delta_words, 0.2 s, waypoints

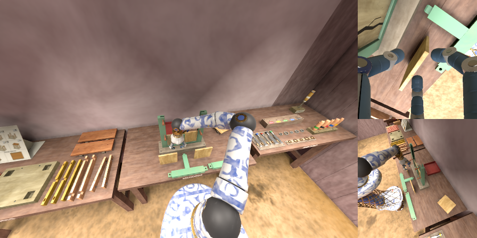R -12 734 506, -2 99 14, 18 14 -97, 44, tips 0 -29 147, 26 15 147, -27 15 146. Base. Head -10 43. Camera 943, 0 68 73, 100 0 0

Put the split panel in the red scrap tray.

R left 16 up 11 away 49 tipnear 1 close 9t500503500i496498500m503499500
